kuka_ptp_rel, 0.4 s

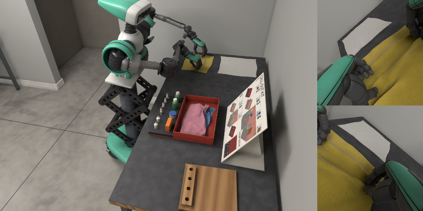R joints 79 -16 -94 79 28 -86 94, 419 260 15, 11 8 -99, 99 10 12, 0, tips 17 42 122, 22 57 125, 4 58 125, -13 52 121, -28 53 109. L joints 89 106 -100 112 101 -33 -15, 417 444 16, 5 -10 -99, -97 23 -7, 31, tips 15 -25 124, 21 -71 125, 4 -71 125, -13 -72 122, -28 -73 110. Torso joints 233. Base. Camera 645 -1361 975, -24 74 -63, 96 27 -5

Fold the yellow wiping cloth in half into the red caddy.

R: GRIP(0.0)
L: PTP_REL {A1 -0.04, A2 -0.50, A3 0.17, A4 -0.32, A5 -0.15, A6 -0.03, A7 0.34}
L: GRIP(50.4)
L: SET_thumb({thumb_x 0.0, thumb_y 9.6, thumb_z -0.3})
L: SET_index({index_x 0.0, index_y -4.5, index_z 0.1})
L: SET_middle({middle_x 0.0, middle_y -4.5, middle_z 0.1})
L: SET_ring({ring_x 0.0, ring_y -3.8, ring_z 0.0})
L: SET_little({little_x 0.0, little_y -3.9, little_z 0.1})
